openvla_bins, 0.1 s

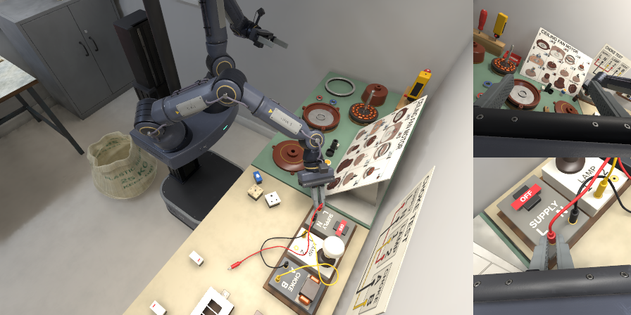R 282 158 893, 17 97 17, -98 19 -10, 11. L 178 -482 1119, 72 57 -39, -62 28 -73, 110. Base. Camera 876, -4 -61 -79

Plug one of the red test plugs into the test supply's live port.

128 124 121 127 129 128 1 128 128 128 128 128 128 255 128 128 128
